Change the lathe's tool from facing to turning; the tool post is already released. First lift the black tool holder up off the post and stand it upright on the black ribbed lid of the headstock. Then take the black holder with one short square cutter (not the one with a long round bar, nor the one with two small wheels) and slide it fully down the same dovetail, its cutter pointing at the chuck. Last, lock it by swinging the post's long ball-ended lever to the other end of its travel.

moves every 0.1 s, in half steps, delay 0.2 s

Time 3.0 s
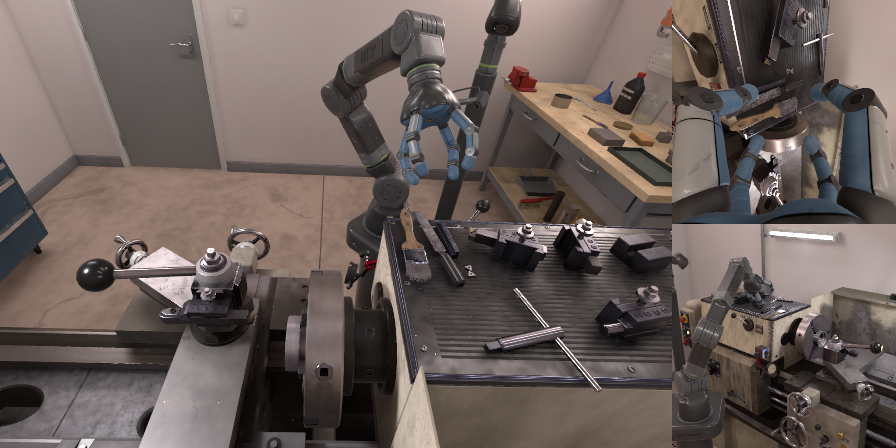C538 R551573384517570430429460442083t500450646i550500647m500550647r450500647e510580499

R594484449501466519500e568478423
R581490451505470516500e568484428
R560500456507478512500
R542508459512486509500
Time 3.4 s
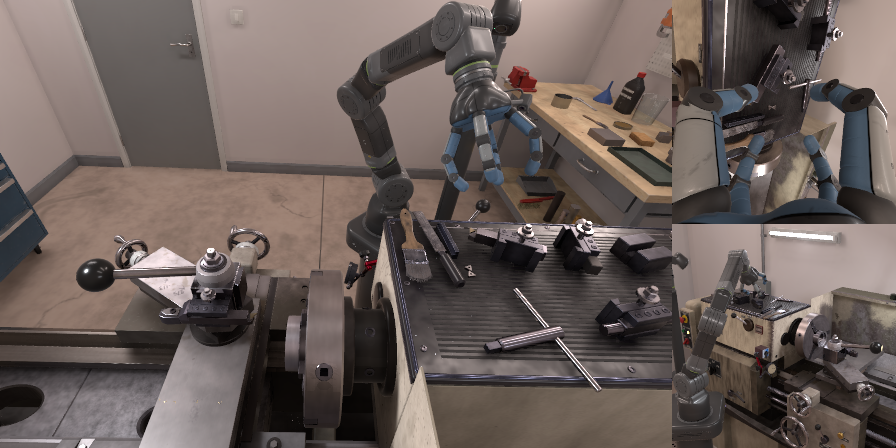C538 R570569374524573435451451428083t500450646i550500647m500550647r450500647e521576485

R529514462513492508500
R525516459515494507500
R519520459519496506500
R514526458521498505500e543538399
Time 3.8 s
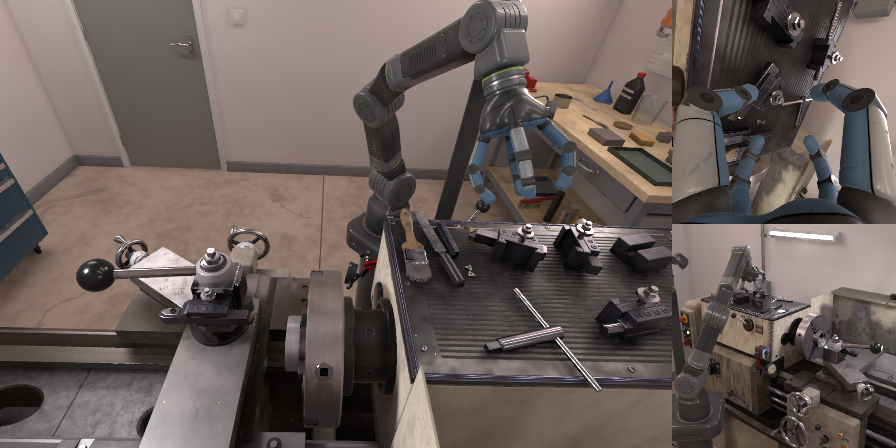C538 R578571367524578443461454420083t500450646i550500647m500550647r450500647e531575472

R512526462521500505500e546542407
R508524467515500504500e548538423
R507516480511500502500
R503510490
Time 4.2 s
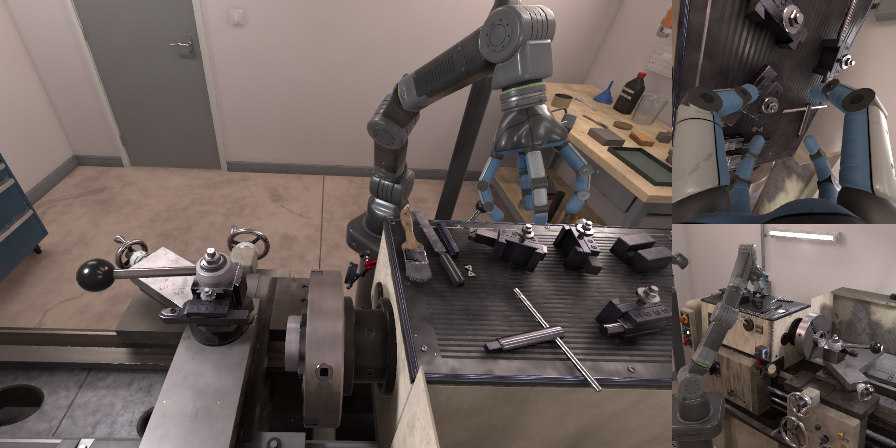C538 R580575360523586454463464414083t500450646i550500647m500550647r450500647e539581454

hold
hold
hold
R498510501506500501500
R498520504512500503500
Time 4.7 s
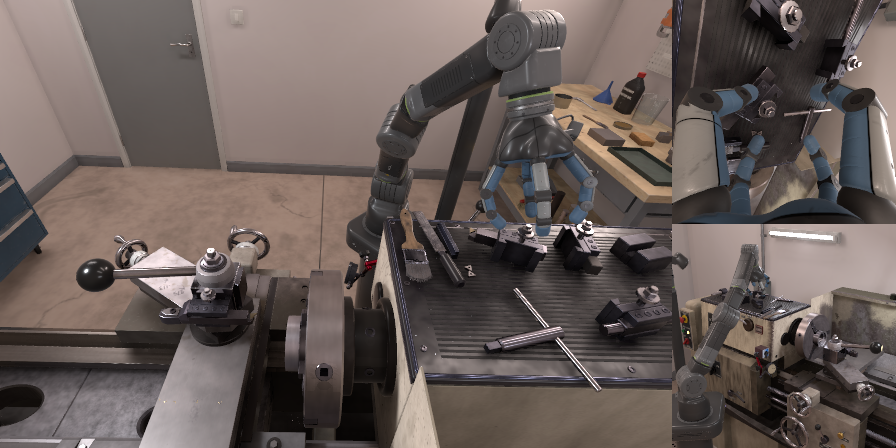C538 R581577358522587457464467413083t500450646i550500647m500550647r450500647e544584448

R498534504519500506500
R498540507521500505500
R498546504518500504500
R498542504511500502500
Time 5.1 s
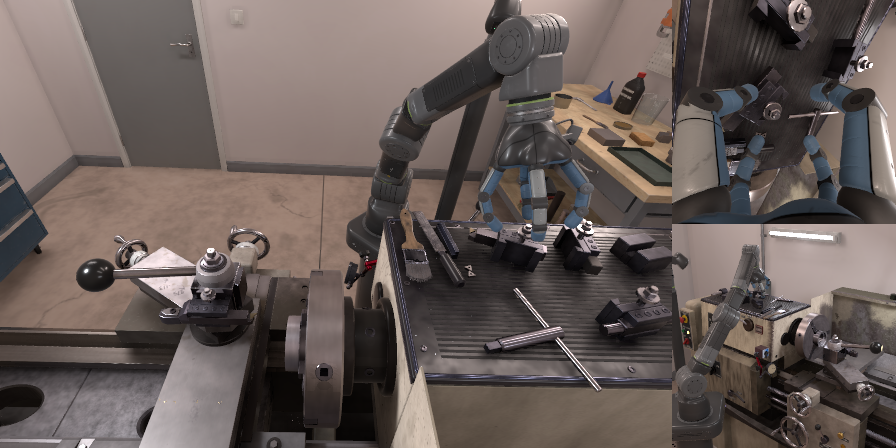C538 R581580359521590463464471411083t500450646i550500647m500550647r450500647e546586446

R500540503508500501500
R498538501
R500536500
R500530500
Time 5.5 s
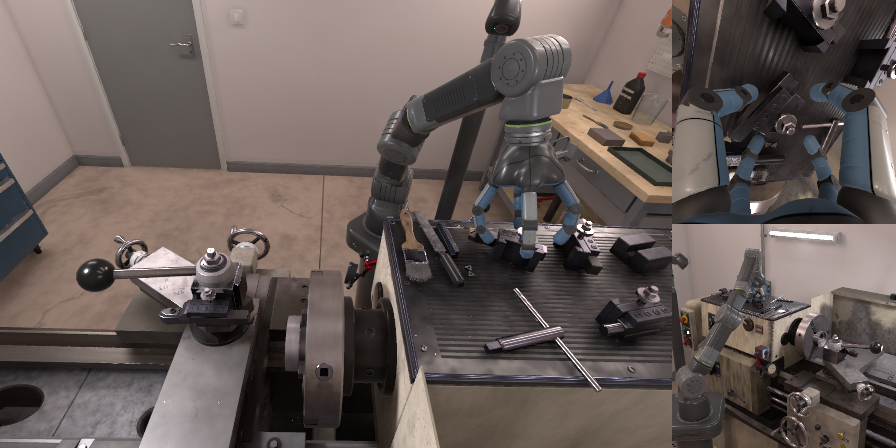C538 R580588359519594471465479409083t500450646i550500647m500550647r450500647e544587445

R500518500
hold
R500502500
Rt500503500i497500500m500497500r503500500
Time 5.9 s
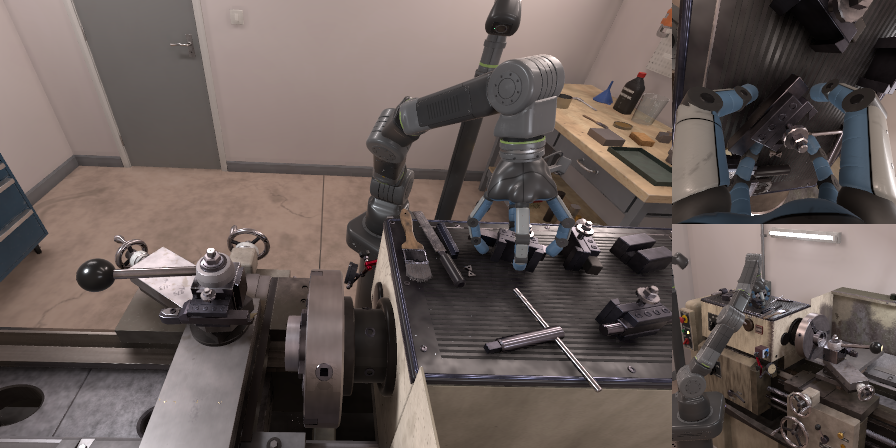C538 R580594359519594472465480409083t500450646i550500647m500550647r450500647e538587446

Rt500505500i495500500m500495500r505500500
Rt500505500i495500500m500495500r505500500
R500500500501500502500t500505500i495500500m500495500r505500500
Rt500505500i495500500m500495500r505500500
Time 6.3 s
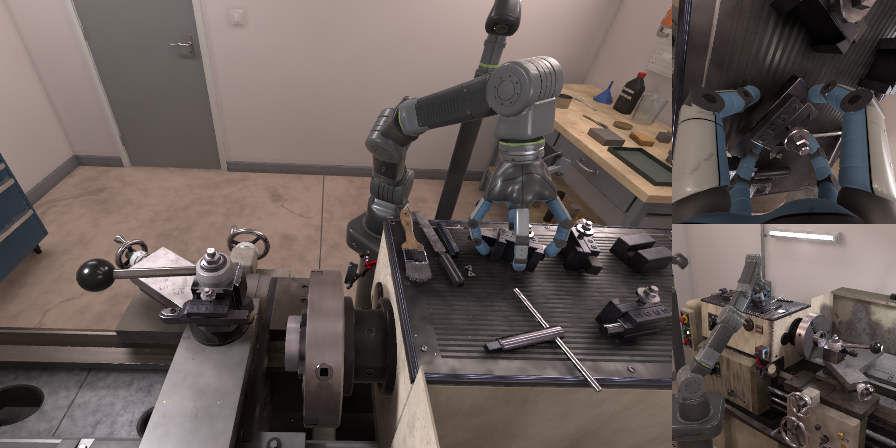C538 R580594360519594472465480409077t500454646i547500647m500547647r453500647e538587447

Rt500505500i495500500m500495500r505500500
Rt500505500i499500500m500495500r505500500
Rt500505500m500495500r505500500
Rt500505500m500495500r500500499
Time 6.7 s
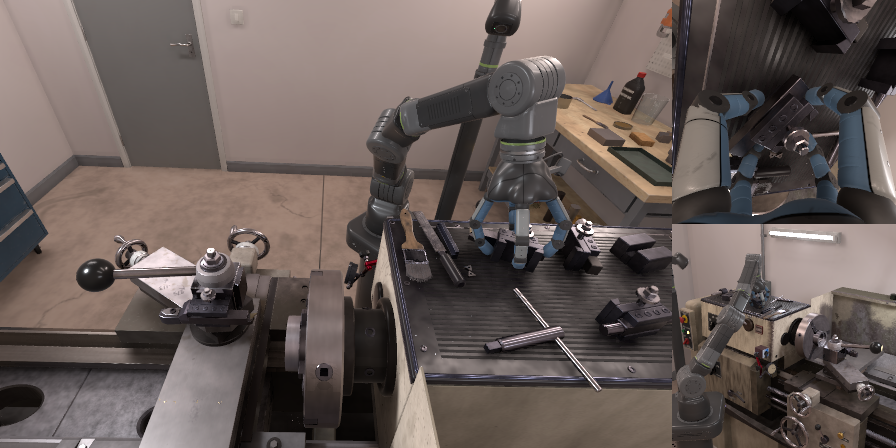C538 R580594360518594472465480409065t500460647i544500647m500541647r458500647e538587446

Rt500505500m500495500
Rt500505500m500495500
Rt500499500m500495500
Rm500495500r500500501
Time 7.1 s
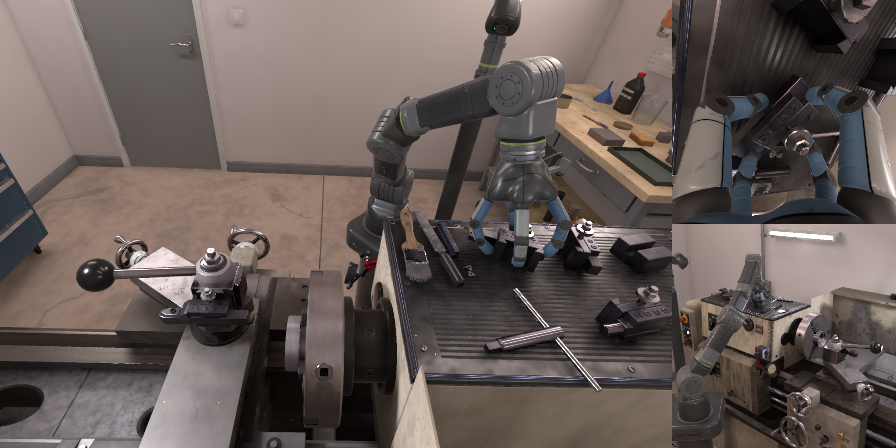C538 R580594360518594472465480409054t500465647i544500647m500535647r458500646e538587446

Rm500495500
Rm500495500
Rm500495500
Rm500495500
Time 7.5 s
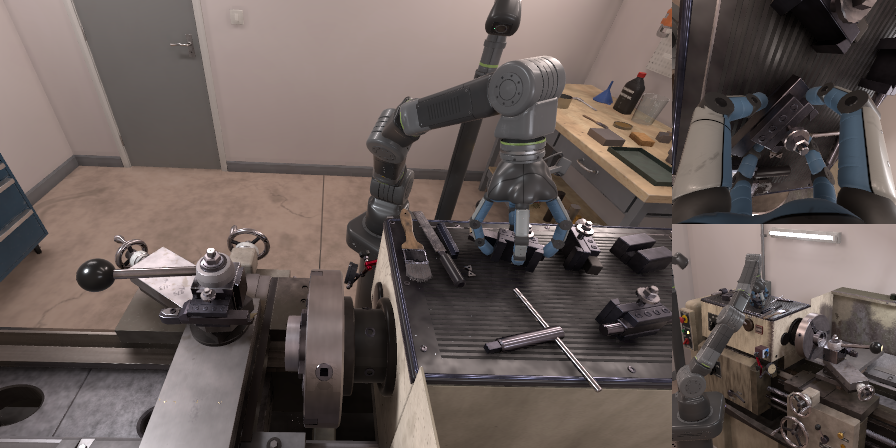C538 R580594360518594472465480409050t500464647i544500647m500530647r458500647e538587446

Rm500495500
Rm500494500
Rm500494500
Rm500494500
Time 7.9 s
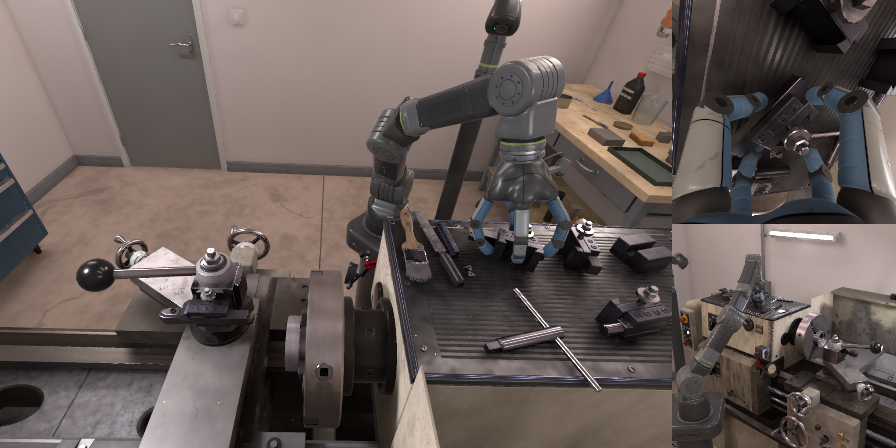C538 R580594360518594472465480409044t500464647i544500647m500524647r458500647e538587446

Rm500494500
Rm500494500
Rm500494500
Rm500494500
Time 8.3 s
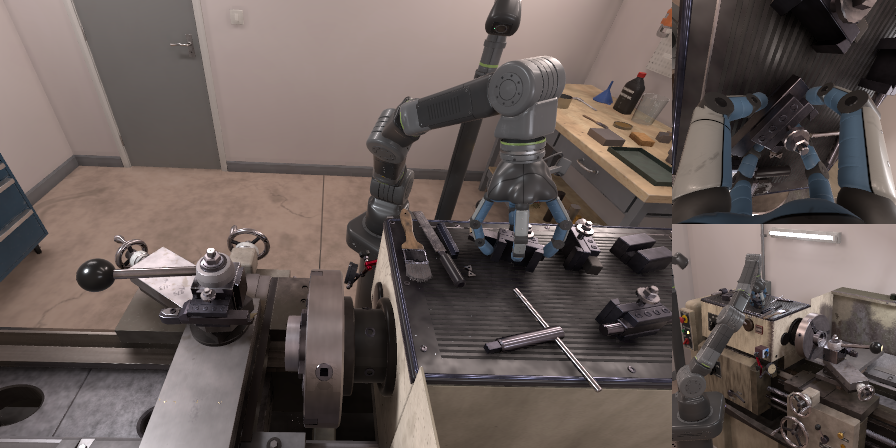C538 R580594360518594472465480409037t500464647i544500647m500517647r458500647e538587446

Rm500494500
Rm500493500
Rt500501500m500497499r502500500
Rt500504499i494500499m500494496r507500499
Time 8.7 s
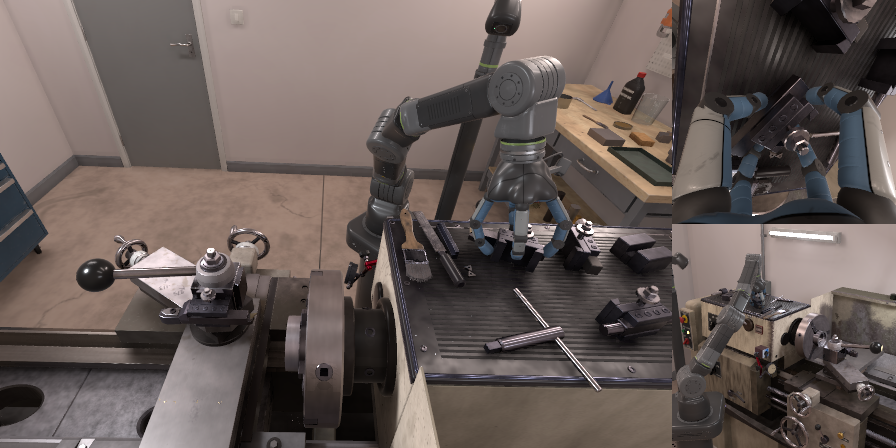C538 R580594360518594472465480409031t500464647i544500647m500511648r458500647e538587446

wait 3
Rt500508498i487500497m500487493r513500497
R500498500t500516495i476500493m500477486r523500492
R500490500t500522491i467500488m500470478r532500487
R500482500
R500474500
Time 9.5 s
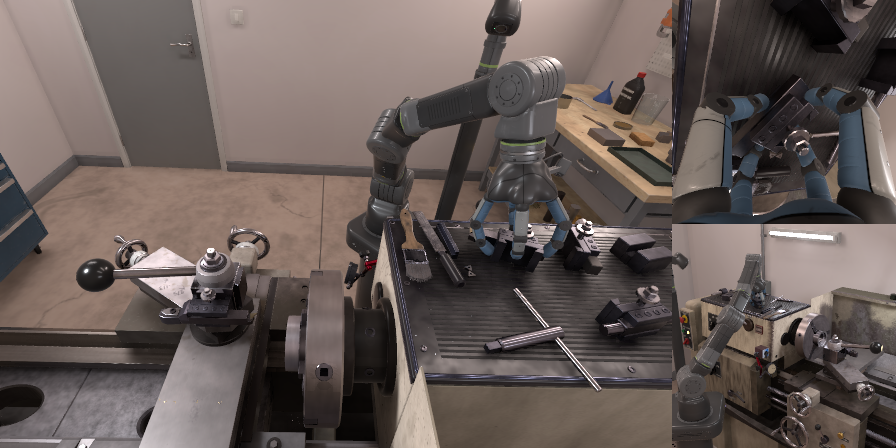C538 R580594359518594472465480409027t500466646i542500647m500509647r460500647e538587446

R498470501m501472479
R500472503499502498500r532501487
R498468507502508499500
R495476511500520500500
